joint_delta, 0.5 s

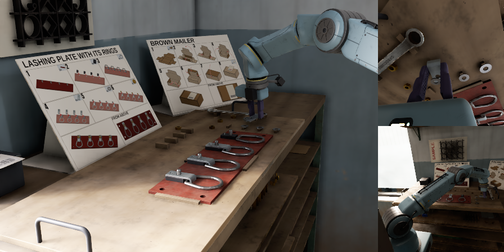R joints 40 66 7 44 -39 82 -123, 605 -456 867, -6 -13 -99, -92 38 1, 24. Torso joints 492. Base. Camera 256 816 1187, 41 -87 -26, -91 -42 -2

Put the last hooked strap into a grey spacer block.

R474474499547495472522476 B500500500
